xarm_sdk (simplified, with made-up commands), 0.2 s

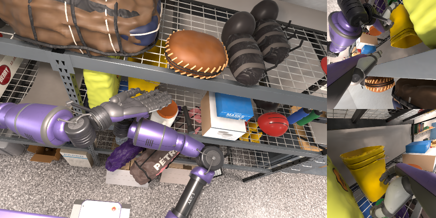R 865 -146 1365, 67 34 -66, 50 -87 5, 118, tips 26 9 218, 42 154 219, 11 153 219, -17 70 115, -37 69 105. L 704 -184 1828, 80 -31 52, -22 65 73, 52, tips 97 -182 130, 47 -251 170, 8 -268 179, -31 -253 171, -70 -215 149. Camera 163 -181 2442, 52 -14 -85, 6 -98 20
right.set_servo_cartesian([865.1, -146.1, 1365.3, 175.5, -48.5, 33.2])
right.set_gripper_position(597)
right.move_thumb(26.4, 9.2, 217.6)
right.move_index(41.9, 153.6, 219.2)
right.move_middle(10.6, 153.2, 218.7)
right.move_ring(-17.0, 69.9, 115.3)
right.move_little(-37.0, 68.8, 104.7)
left.set_servo_cartesian([704.0, -183.7, 1828.3, 54.5, 26.7, 51.0])
left.set_gripper_position(263)
left.move_thumb(97.0, -181.8, 130.2)
left.move_index(47.1, -251.4, 169.6)
left.move_middle(7.9, -268.4, 178.7)
left.move_ring(-30.8, -253.5, 170.6)
left.move_little(-69.5, -215.1, 149.0)

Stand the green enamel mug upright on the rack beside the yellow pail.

right.set_servo_cartesian([866.7, -145.7, 1364.4, 175.3, -48.8, 33.3])
right.set_gripper_position(594)
right.move_thumb(26.2, 9.3, 217.2)
right.move_index(41.9, 153.8, 219.2)
right.move_middle(10.6, 153.4, 218.7)
right.move_ring(-17.0, 69.8, 115.0)
right.move_little(-36.6, 68.8, 104.7)
left.set_servo_cartesian([704.4, -183.5, 1828.3, 54.5, 26.7, 51.0])
left.set_gripper_position(266)
left.move_index(47.2, -251.5, 169.5)
left.move_ring(-30.4, -253.2, 170.1)
left.move_little(-69.5, -215.3, 148.5)
